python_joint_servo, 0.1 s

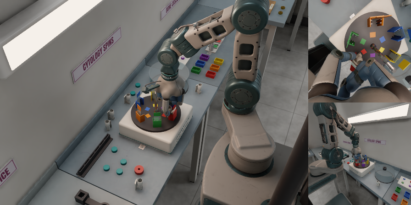R joints 58 -69 -2 138 3 44 89, 395 -109 141, 0 -4 -100, 16 -99 4, 34, tips 0 -27 158, -23 0 96, 0 26 158, 16 0 128. Torso joints 587. Base. Camera 25 736 1055, 33 -64 -69, -89 -45 -1
arm.servo_j([1.015, -1.202, -0.043, 2.415, 0.056, 0.773, 1.560])
arm.gripper.move(0.034)
arm.move_thumb(0.000, -0.027, 0.158)
arm.move_index(-0.023, 0.000, 0.096)
arm.move_middle(0.000, 0.026, 0.158)
arm.move_ring(0.016, 0.000, 0.128)
torso.move(0.587)
base.move(0.000, 0.000, 0.000)

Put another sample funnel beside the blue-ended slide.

arm.servo_j([1.015, -1.202, -0.050, 2.412, 0.057, 0.783, 1.559])
arm.move_index(-0.023, 0.000, 0.098)
arm.move_middle(0.000, 0.026, 0.157)
arm.move_ring(0.019, 0.000, 0.125)
